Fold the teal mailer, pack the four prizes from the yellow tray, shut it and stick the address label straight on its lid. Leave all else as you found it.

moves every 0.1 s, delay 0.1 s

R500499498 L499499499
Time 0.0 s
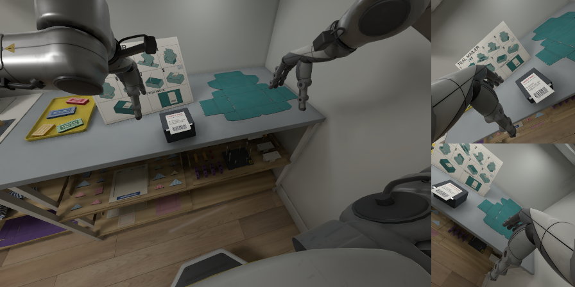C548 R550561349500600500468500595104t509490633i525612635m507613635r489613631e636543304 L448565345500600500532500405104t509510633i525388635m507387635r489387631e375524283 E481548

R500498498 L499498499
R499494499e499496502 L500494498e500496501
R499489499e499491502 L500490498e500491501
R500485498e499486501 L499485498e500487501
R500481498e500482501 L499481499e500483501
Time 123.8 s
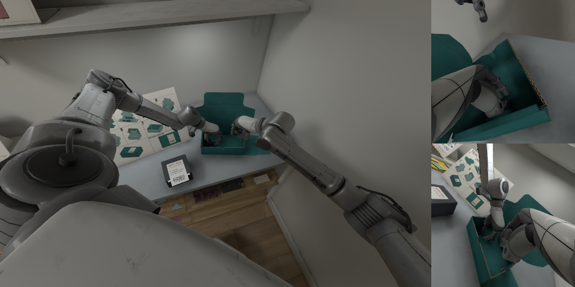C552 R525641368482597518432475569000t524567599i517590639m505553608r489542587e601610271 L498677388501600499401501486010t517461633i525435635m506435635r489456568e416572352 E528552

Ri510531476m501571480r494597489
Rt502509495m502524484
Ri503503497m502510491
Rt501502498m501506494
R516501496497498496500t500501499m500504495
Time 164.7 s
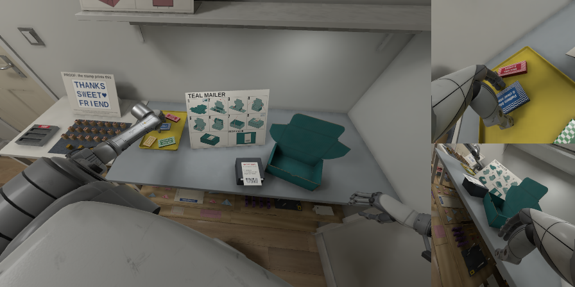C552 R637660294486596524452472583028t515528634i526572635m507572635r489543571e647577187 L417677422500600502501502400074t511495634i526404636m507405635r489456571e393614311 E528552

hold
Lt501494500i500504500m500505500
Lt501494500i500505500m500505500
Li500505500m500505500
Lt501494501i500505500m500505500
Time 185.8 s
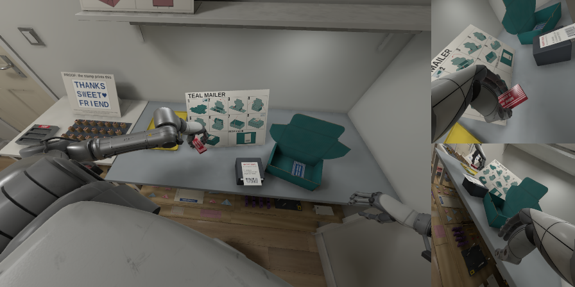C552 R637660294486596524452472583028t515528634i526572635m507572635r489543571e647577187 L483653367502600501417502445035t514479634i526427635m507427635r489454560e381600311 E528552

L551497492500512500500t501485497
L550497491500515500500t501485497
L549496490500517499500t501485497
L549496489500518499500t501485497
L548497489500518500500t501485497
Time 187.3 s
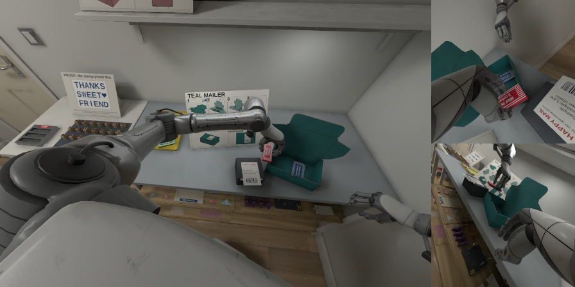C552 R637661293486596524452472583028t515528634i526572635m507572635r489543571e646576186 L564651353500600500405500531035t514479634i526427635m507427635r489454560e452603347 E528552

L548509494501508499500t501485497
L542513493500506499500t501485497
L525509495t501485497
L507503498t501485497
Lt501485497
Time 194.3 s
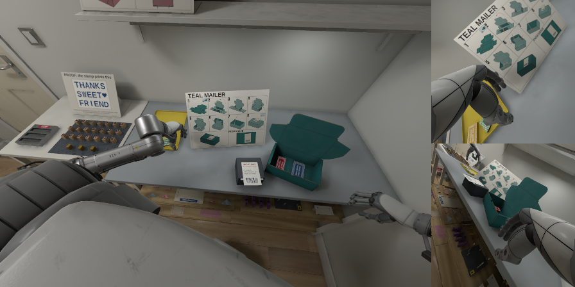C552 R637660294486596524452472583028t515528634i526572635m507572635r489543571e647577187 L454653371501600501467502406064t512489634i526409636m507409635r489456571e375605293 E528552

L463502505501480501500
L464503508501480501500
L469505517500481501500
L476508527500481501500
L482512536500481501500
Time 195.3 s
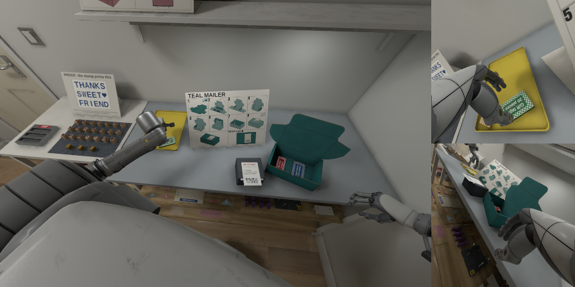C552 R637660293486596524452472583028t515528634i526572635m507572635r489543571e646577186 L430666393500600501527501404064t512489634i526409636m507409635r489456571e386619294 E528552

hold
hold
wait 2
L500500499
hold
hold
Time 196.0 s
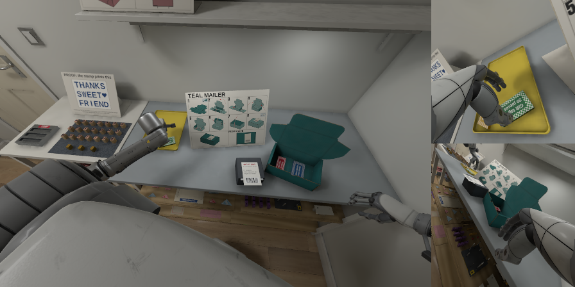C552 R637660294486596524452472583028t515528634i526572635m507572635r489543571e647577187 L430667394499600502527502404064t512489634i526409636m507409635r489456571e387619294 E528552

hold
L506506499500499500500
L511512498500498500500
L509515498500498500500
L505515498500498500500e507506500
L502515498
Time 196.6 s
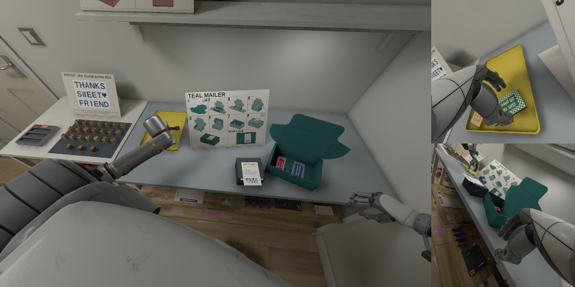C552 R637661294486596524452472583028t515528634i526572635m507572635r489543571e646577187 L433673393499600501530501405064t512489634i526409636m507409635r489456571e391623294 E528552

L500514499
L499509499
hold
hold
Lt501497500i500502500m500502500
Lt501494500i500505500m500505500
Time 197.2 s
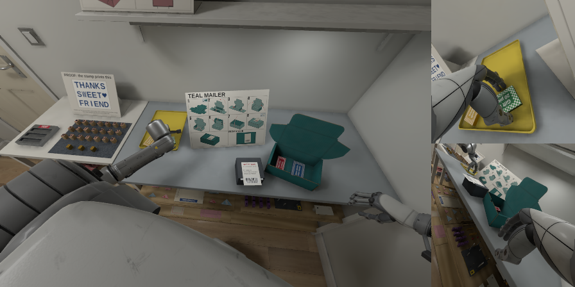C552 R637661294486596524452472583028t515528634i526572635m507572635r489543571e646577187 L434677393499600501530501405063t512489634i526409636m507409635r489456571e392624294 E528552

Lm500505500
Li500505500m500505500
Li500505500m500505500
Lt501496500i500505500m500505500
Lt501495500i500506500m500505500
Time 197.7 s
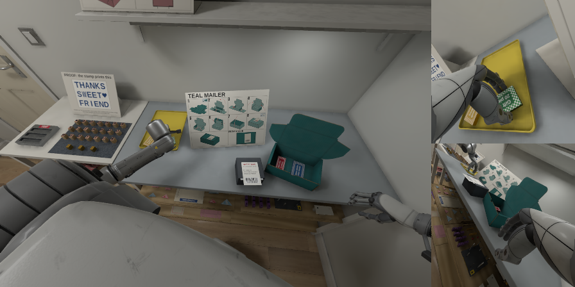C552 R637661294486596524452472583028t515528634i526572635m507572635r489543571e646577187 L434677393499600501530501405053t513486634i526418636m507417636r489456571e392624294 E528552

Lt500499500i499501500m500501500
Lt500493499i499502499m500503499r500500499
Lt501487499i499504499m499505498r500500497
Lt501483498i500507499m499507498
Lt501484498r500500497
Lt501483498i500507499m500507498r500500497
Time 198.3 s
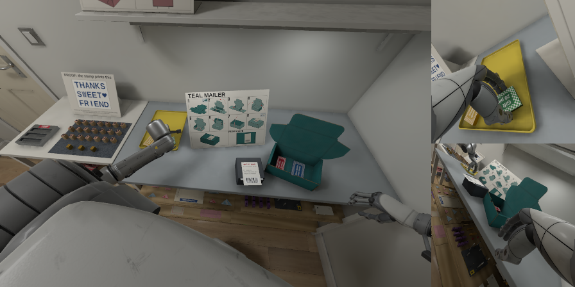C552 R637661294486596524452472583028t515528634i526572635m507572635r489543571e646577187 L434677393499600501530501405050t513485634i526419635m506419635r489456568e392624294 E528552

Lt501484498r500500497
Lt501484498r500500497
L499499500t501484498i499507499r500499497
L499489500t501484498m500507499r500499497
L500477499t501484498r500499497
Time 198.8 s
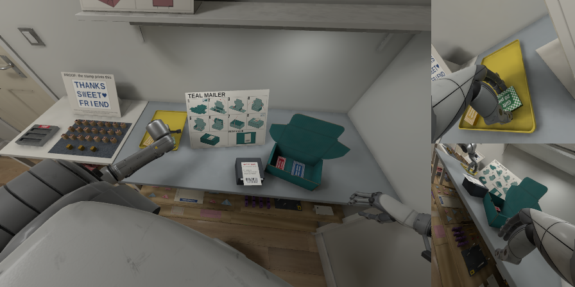C552 R637661294486596524452472583028t515528634i526572635m507572635r489543571e646577187 L434675393499600501530501405050t513485634i526419635m507419635r489455563e392624294 E528552

L500471495501502500500t500484498
L500471491500504500500t500484498r500499498
L501474481500508500500t500484498
L503475471500512500500t500484498r500498499e475482486
L505477464500516500500t500484498e471478481
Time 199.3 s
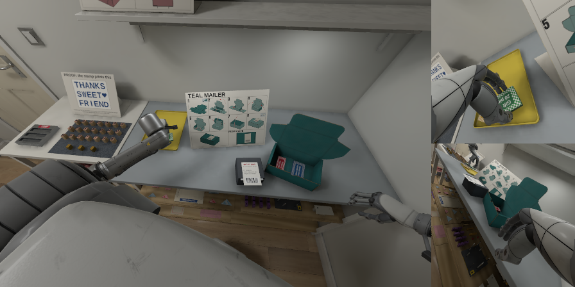C552 R637660294486596524452472583028t515528634i526572635m507572635r489543571e646577187 L435661385499600502519502402050t513485634i526419635m507419636r489454560e383617290 E528552

L508479463500518500500t500484498e473477481
L515485470500518499500t500484498
L523490479500519499500t500484498
L529494487499519500500t500484498
L533497493499519500500t500484498
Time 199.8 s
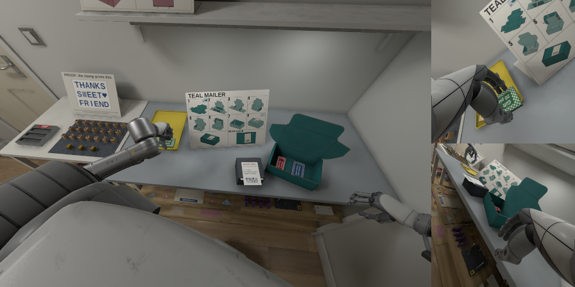C552 R637660294486596524452472583028t515528634i526572635m507572635r489543571e647577187 L444654372500600503486503401050t513485634i526419635m507419636r489453560e375609286 E528552

L536498496499519499500t500484498
L536498496500519499500t500484498
L536498495500519499500t500484498
L536498495500519500500t500484498
L536497496500519500500t500484498
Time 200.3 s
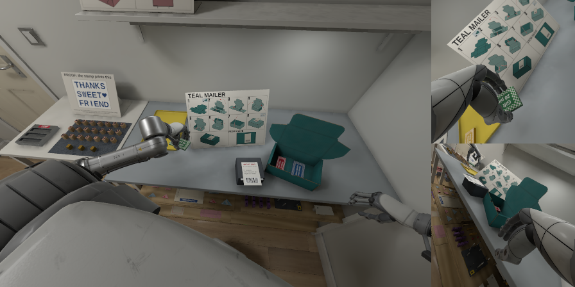C552 R637660294486596524452472583028t515528634i526572635m507572635r489543571e647577187 L462653370500600503456502410050t513485634i526419635m507419636r489453560e377607294 E528552

L536498496500518499500t500484498
L536498496499518499500t500484498
L536498496499519499500t500484498
L536497496500519499500t500484498
L536497496500519499500t500484498
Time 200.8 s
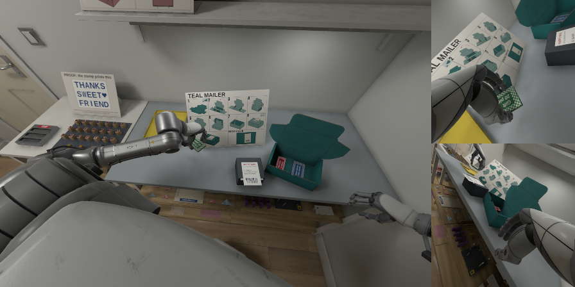C552 R637660294486596524452472583028t515528634i526572635m507572635r489543571e646577187 L483653367501600502426502433050t513485634i526419635m507419636r489453560e384606310 E528552

L537498495500519499500t500484498
L539498494500519499500t500484498
L543497493500519500500t499484498
L546497492500519500500t499484498
L548497490499518500500t499484498
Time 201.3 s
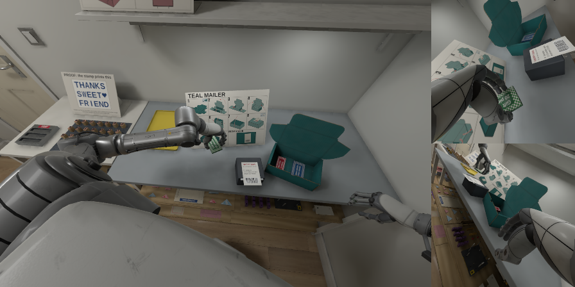C552 R637660294486596524452472583028t515528634i526572635m507572635r489543571e647577187 L502652364501600502409501459050t513485634i526419635m507419636r489453560e394605322 E528552

L548497489499518500500t499484498
L548496489500519500500t499484498
L547497489500518500500t499484498
L548497489500518499500t499484498
L548497489500518499500t499484498
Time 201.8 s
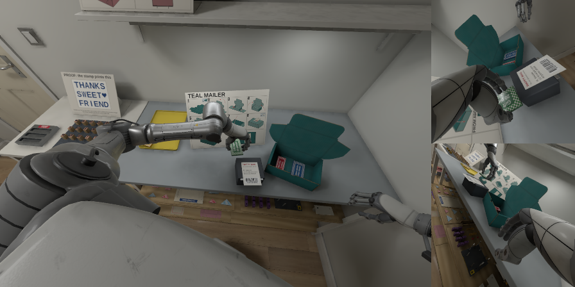C552 R637661293486596524452472583028t515528634i526572635m507572635r489543571e646577186 L531651358500600501400500495050t513485634i526419635m507419636r489453560e420606339 E528552

L548497489500517500500t499484498
L548497489500515500500t499484498
L548498489500513500500t499484498
L549500488500510499500t499484498
L550500488500509499500t499484498
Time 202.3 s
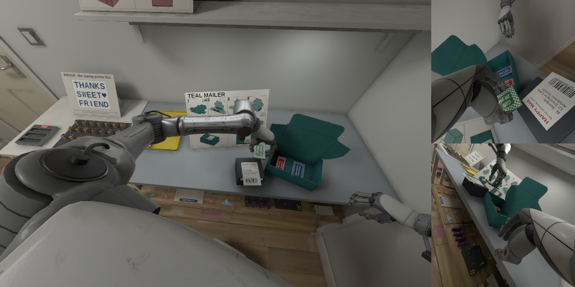C552 R637661293486596524452472583028t515528634i526572635m507572635r489543571e646576186 L557651352499600501402499522050t513485634i526419635m507419636r489453560e447604346 E528552

L549500488500508499500t499484498
L549500488500508499500t499484498
L549500488501508499500t499484498
L549501488501507499500t499484498
L548503488500507499500t499484498
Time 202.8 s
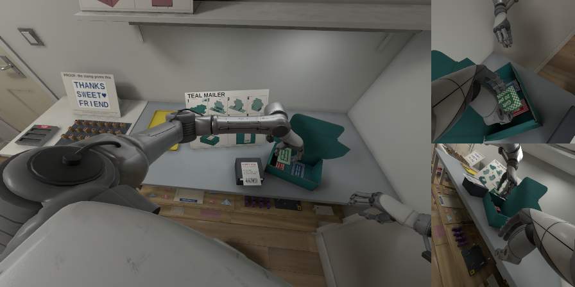C552 R637661293486596524452472583028t515528634i526572635m507572635r489543571e646576186 L582652346500600500407499536050t513485634i526419635m507419636r489453560e470602346 E528552

L546509489500505499500t499484498
L542513490501503499500t499484498
L525509493t499484498
L507503497501500499500t499484498
Lt499484498
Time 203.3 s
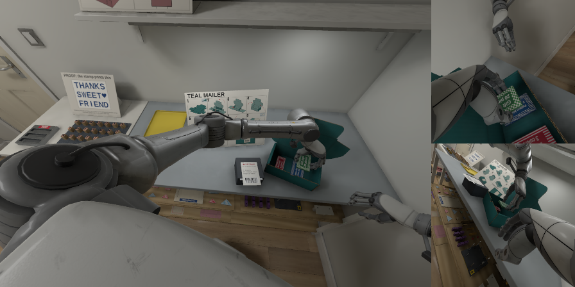C552 R636661293486596524452472583028t515528634i526572635m507572635r489543571e645576187 L601657342499600500409499542050t513485634i526419635m507419636r489453560e494599338 E528552

Lt498484498
Lt498484498
Lt498484498
L500506500t498484498
L499519501t498484498
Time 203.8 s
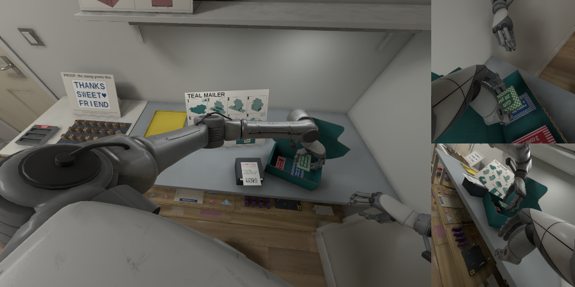C552 R637661293486596524452472583028t515528634i526572635m507572635r489543571e646576186 L602657342500600501409500542050t513485634i526419635m507419636r489453560e494599338 E528552

L499528502t498484498
L499529502500501500500t498484498
L499525500t498484498
L499520500t498484498
L499513500t499492499i500503500m500504499
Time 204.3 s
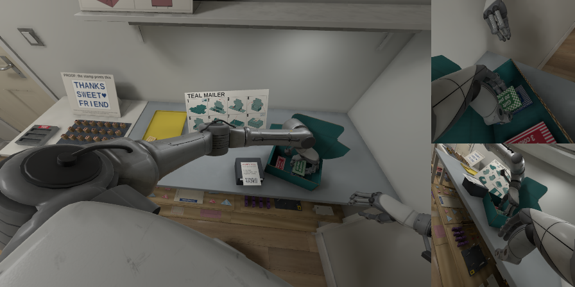C552 R636661293486596524452472583028t515528634i526572635m507572635r489543571e646576186 L602672343500600500410500543050t513485634i526419635m507419636r489453560e498603332 E528552

L498505500t500500499i500501500m500501500
Lt500501500i500499500m500499500
hold
Lt500500501i500499500m500499500
Li500499500m500499500
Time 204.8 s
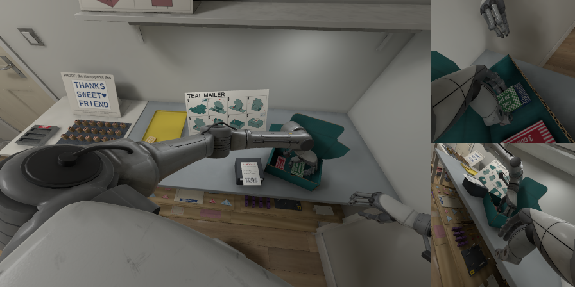C552 R636661293486596524452472583028t515528634i526572635m507572635r489543571e646576186 L602674343500600500410500543054t512487634i526418635m507417636r489453560e499604331 E528552

Lt499504500i500495500m500495500
Li500493500m500493500r500502505
Lt500502500
Lt500499500r500501506
Lt500498500r500501506
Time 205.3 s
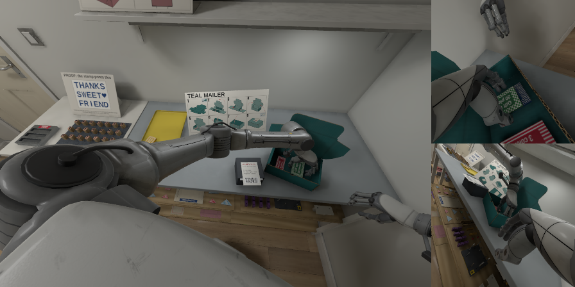C552 R636661293486596524452472583028t515528634i526572635m507572635r489543571e646576186 L602674343500600500410500543063t512490634i526411635m507410636r489455565e499604331 E528552

Lt500498500r500501505
Lr500502504
Lr500501502
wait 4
L497498499
hold
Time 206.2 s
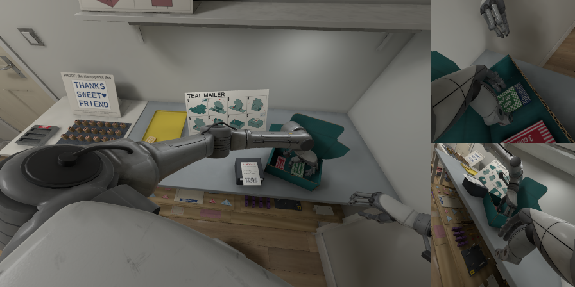C552 R636661293486596524452472583028t515528634i526572635m507572635r489543571e646576186 L602674343500600500410500543062t512488634i526411635m507410636r489457571e498604331 E528552

hold
hold
L497477499
L495456500499500500500
L486451503499499500500e481485522
